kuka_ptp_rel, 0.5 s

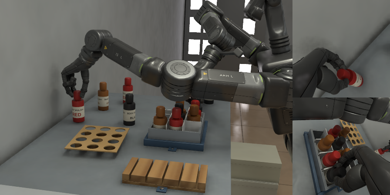R joints 141 6 -94 117 -96 61 -105, 363 134 905, 2 0 -100, 71 70 1, 20, tips 15 28 124, 24 62 125, 6 64 125, -10 43 56, -22 42 51. L joints 109 15 -63 40 66 -73 7, 779 158 904, 0 0 -100, -96 26 0, 20, tips 15 -28 124, 24 -63 125, 6 -63 125, -10 -40 63, -21 -39 57. Torso joints 120. Base. Camera 282 1369 1243, 19 -95 -26, -98 -21 2

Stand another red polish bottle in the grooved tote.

R: PTP_REL {A1 3.06, A2 2.82, A3 5.30, A4 -5.01, A5 9.17, A6 4.04, A7 -8.56}
R: GRIP(31.1)
R: SET_thumb({thumb_x -0.8, thumb_y -13.2, thumb_z 1.9})
R: SET_index({index_x 0.7, index_y 11.8, index_z 1.2})
R: SET_middle({middle_x 0.5, middle_y 11.1, middle_z 1.8})
R: SET_ring({ring_x 0.5, ring_y 0.0, ring_z 1.8})
R: SET_little({little_x -0.5, little_y 0.3, little_z 0.9})
L: PTP_REL {A1 0.78, A2 13.17, A3 1.97, A4 24.65, A5 6.09, A6 -9.87, A7 4.00}
L: GRIP(4.5)
L: SET_thumb({thumb_x -0.1, thumb_y -6.0, thumb_z -3.4})
L: SET_index({index_x 0.1, index_y 3.5, index_z -1.9})
L: SET_middle({middle_x -0.5, middle_y 3.5, middle_z -2.2})
L: SET_ring({ring_x 0.1, ring_y -0.4, ring_z -4.1})
L: SET_little({little_x 0.4, little_y -1.2, little_z -2.6})
